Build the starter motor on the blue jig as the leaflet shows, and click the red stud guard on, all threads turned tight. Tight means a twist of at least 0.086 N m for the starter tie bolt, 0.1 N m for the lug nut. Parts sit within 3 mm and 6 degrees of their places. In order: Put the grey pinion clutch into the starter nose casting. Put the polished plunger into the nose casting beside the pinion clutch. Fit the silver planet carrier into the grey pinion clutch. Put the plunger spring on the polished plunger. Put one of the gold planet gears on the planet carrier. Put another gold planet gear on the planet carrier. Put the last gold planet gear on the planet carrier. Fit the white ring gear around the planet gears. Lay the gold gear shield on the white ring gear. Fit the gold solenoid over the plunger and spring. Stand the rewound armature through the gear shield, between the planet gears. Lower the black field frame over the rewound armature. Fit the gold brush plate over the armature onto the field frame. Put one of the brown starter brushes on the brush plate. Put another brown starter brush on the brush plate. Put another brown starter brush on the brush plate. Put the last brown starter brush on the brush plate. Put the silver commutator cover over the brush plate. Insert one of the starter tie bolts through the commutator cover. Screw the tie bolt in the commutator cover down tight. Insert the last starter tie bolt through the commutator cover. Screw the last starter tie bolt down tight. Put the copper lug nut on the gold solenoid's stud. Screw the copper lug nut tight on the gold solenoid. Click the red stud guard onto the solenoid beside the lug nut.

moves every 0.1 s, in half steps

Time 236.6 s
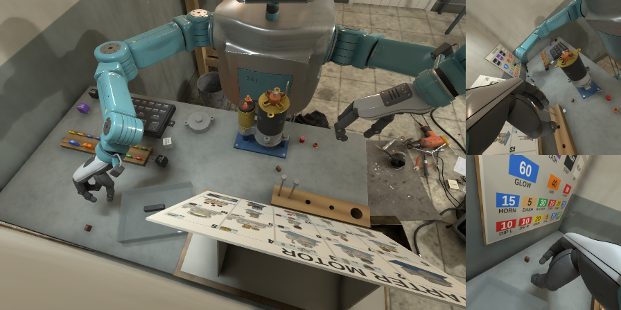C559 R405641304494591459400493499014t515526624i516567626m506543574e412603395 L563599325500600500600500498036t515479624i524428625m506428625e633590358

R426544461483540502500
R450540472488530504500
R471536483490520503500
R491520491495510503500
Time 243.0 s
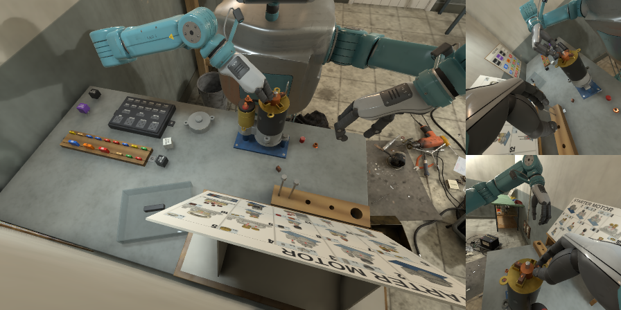C559 R518604359547586518548493412000t517538624i518556626m506545563e417589393 L563599325500600500600500498036t515479624i524428625m506428625e633589359

R502508499
R500508500
R500508500
R500506500
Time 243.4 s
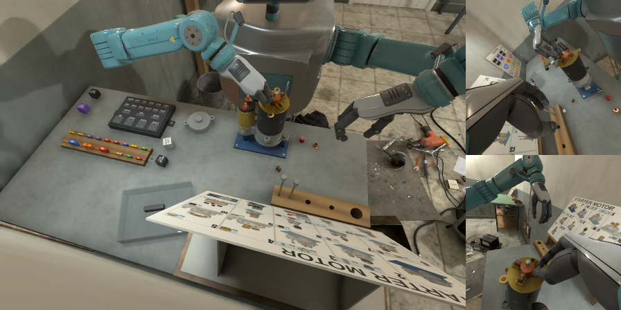C559 R518606359547586518548493412000t517538624i516556626m506545563e417590393 L563599325500600500600500498036t515479624i524428625m506428625e633589359

R500504500
R500506500
R500508500e499496503
R500510500
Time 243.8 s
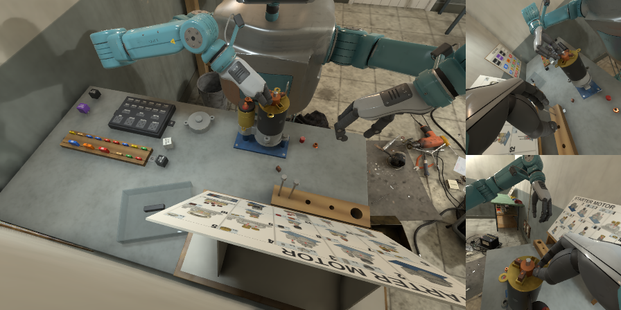C559 R518607359547586518548492412000t517538624i516556626m506545563e417590393 L563599325500600500600500498036t515479624i524428625m506428625e633589359

R500508500
hold
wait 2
Rt501511496i502489496
Rt500501500i500499500
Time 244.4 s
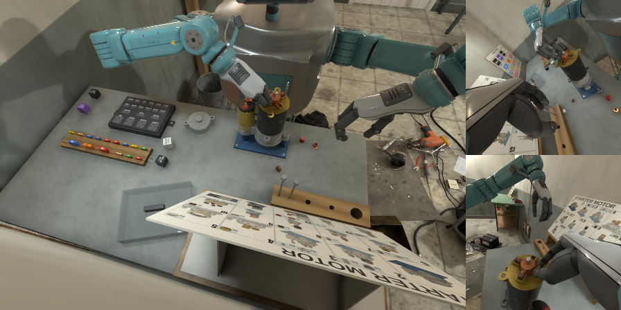C559 R518608359547586518548492412000t517538624i516556626m506545563e416590393 L563599325500600500600500498036t515479624i524428625m506428625e633590359

Rt500499500i500501500
Rt500499500i500501500
Rt500498499i500502499
Rt500498500i499502500
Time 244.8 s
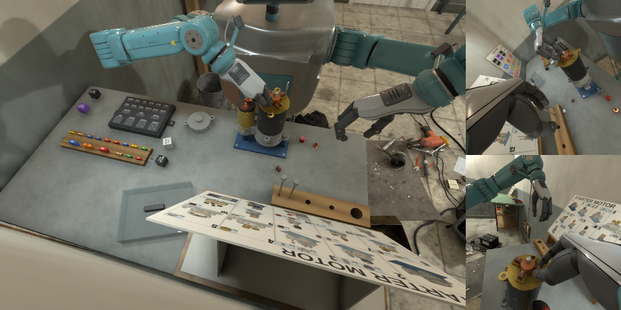C559 R518608359547586518548493412001t517535624i516558626m506545563e416590393 L563599325500600500600500498036t515479624i524428625m506428625e633590359

Rt499494500i499506500m500500502
Ri499505500m500499507
Rt499497500m500500505
Rt499499500m500500503
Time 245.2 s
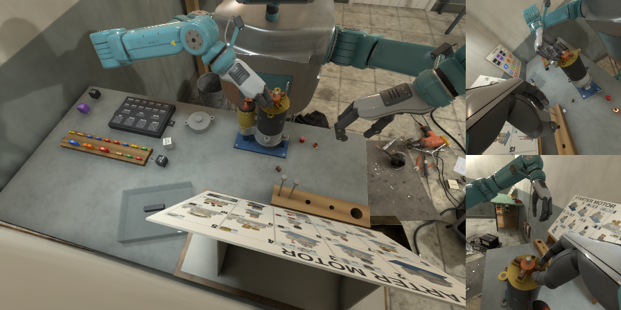C559 R518608359547586518548493412008t516530624i515563626m506544568e416590393 L563599325500600500600500498036t515479624i524428625m506428625e633590359

R500492500t499496500i500504500m500499504
R500478500
R505460493497490504500m500499504
R512444480496474509500m500500502
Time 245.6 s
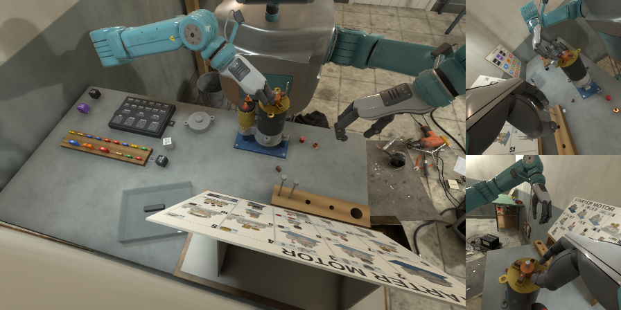C559 R518604359546587519550492414013t515527624i515567626m506543572e418588392 L563599325500600500600500498036t515479624i524428625m506428625e633590359

R524438463493458513500m500501502
R536444446488448513500
R542474436486442512500
R542518436485442510500
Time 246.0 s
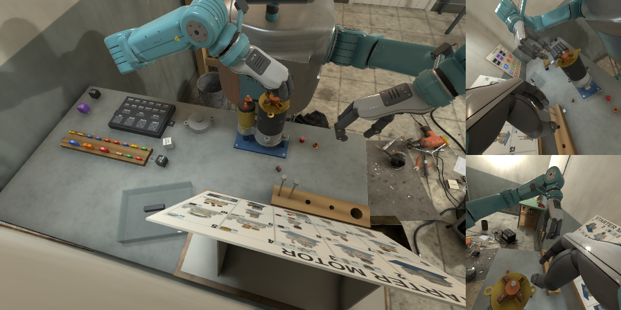C559 R524593349530592526577493437014t515526624i515567626m507544574e434586381 L563599325500600500600500498036t515479624i524428625m506428625e633589359

R535556444484442508500
R526578458481442507500e564540467
R520588472480442505500
R513592482479444504500
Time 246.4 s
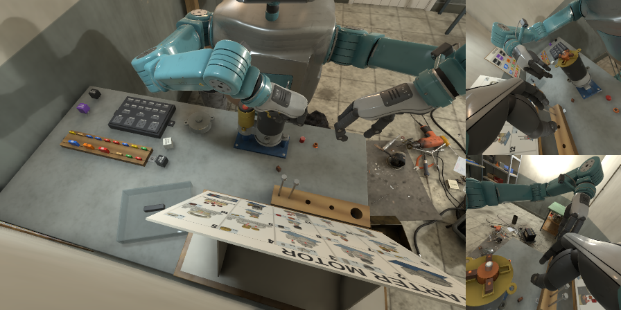C559 R529608340514596524596492474014t515526624i515567626m506544574e449594373 L563599325500600500600500498036t515479624i524428625m506428625e633589359

R509596487481444503500
R506596490480442501500
R506596495479442499500e533538490
R505596497480442497500e524520495
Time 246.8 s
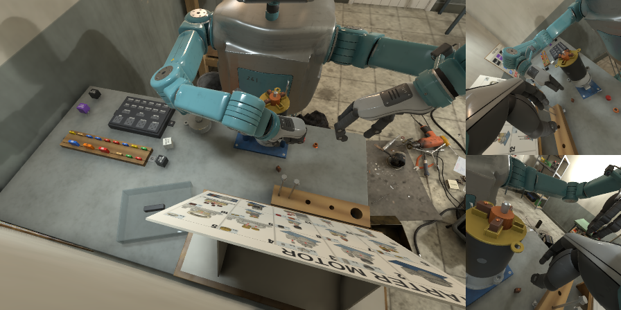C559 R531628338505599515598492516014t515526624i515567626m506544574e457605370 L563599325500600500600500498036t515479624i524428625m506428625e633589359

R503590496482446496500e521510496
R501578497486452494500e521508498
R500562500488462495500e519506497
R500546500491472496500e515504499
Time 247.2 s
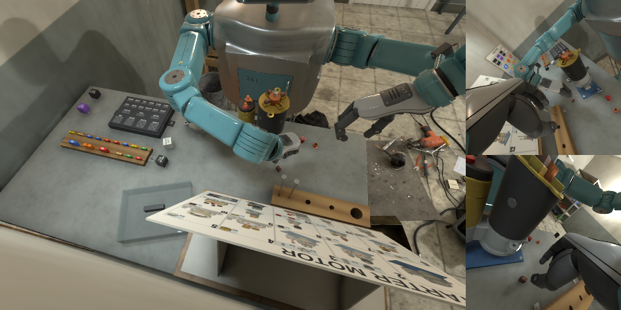C559 R531644337506600506587492549014t515526624i515567626m506544574e461607370 L563599325500600500600500498036t515479624i524428625m506428625e633589359

R500528500494482496500
R500512500
hold
hold
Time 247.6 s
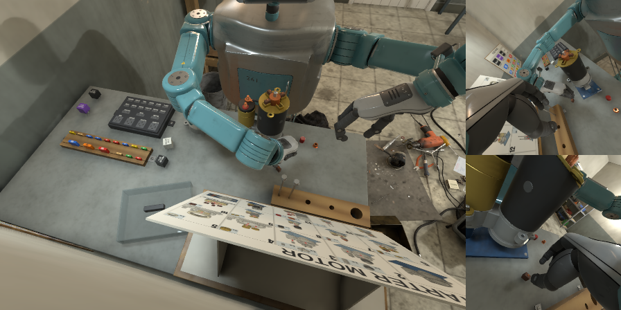C559 R531648337507600504582492556014t515526624i515567626m506544574e463608370 L563599325500600500600500498036t515479624i524428625m506428625e633589359

R500508500
R500516500
R499528498
R500534500t500503500i500497500
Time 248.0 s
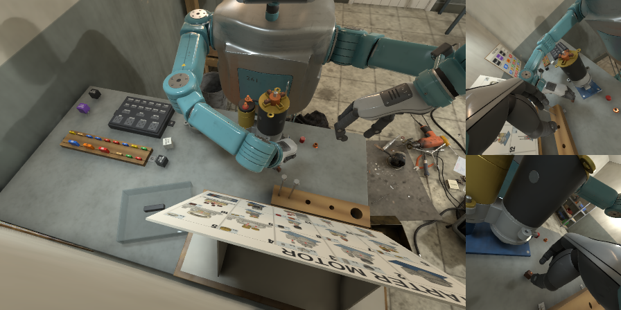C559 R531651337507600504582492556014t515526624i515567626m506544574e463609370 L563599325500600500600500498036t515479624i524428625m506428625e633589359

R500536500501498502500t500506499i500494499
R500534500t500502500i500497500
R500528500t500506499i500494499m500500499
R500520500t500499500i500501500m499500500
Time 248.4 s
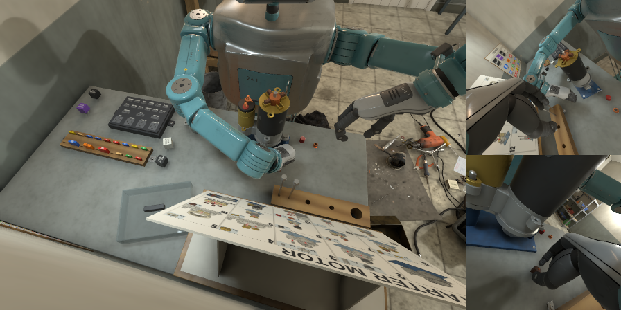C559 R531659337506600505582493557006t515532624i515562625m506544574e463613370 L563599325500600500600500498036t515479624i524428625m506428625e633589359

hold
Rm500500501
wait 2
Rt500504500i500496500
hold
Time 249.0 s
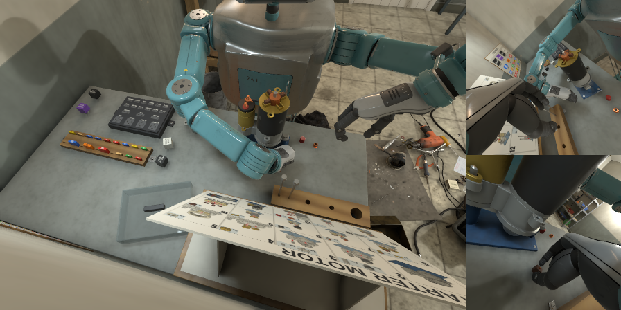C559 R531659337506600505582493557008t515530624i516563625m506544575e463614370 L563599325500600500600500498036t515479624i524428625m506428625e633589359

Rt500504500i500496500
Rt500503500i501496500
Rt500503500i501496500
Rt499503500i500496500
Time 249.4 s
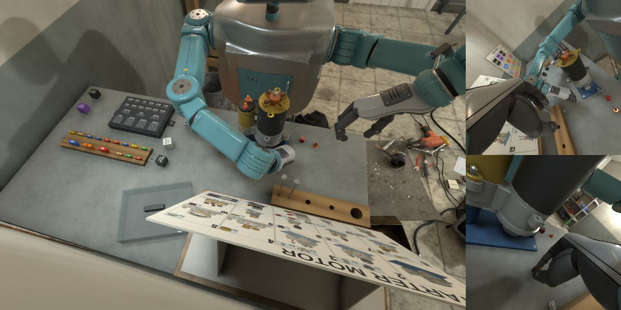C559 R531659337506600505582493557001t515535624i516557625m506544575e463614370 L563599325500600500600500498036t515479624i524428625m506428625e633589359

Rt500503500i500496500
Ri500497499
Rt501511496i502489495m500500497
R500502500t502519493i503482492
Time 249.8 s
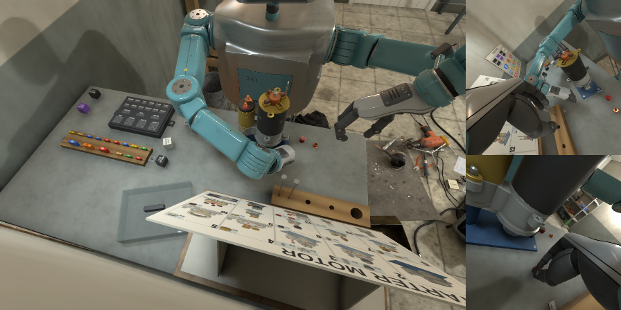C559 R531659337506600505582493557000t515536624i516556625m506544574e463614370 L563599325500600500600500498036t515479624i524428625m506428625e633589359

R500492500t503521491i504481491m500500497
R500476500500502500500i504480492m500500497
R501448502m500500497e493468499
R499420503500502500500i504480491m500500497e493452499
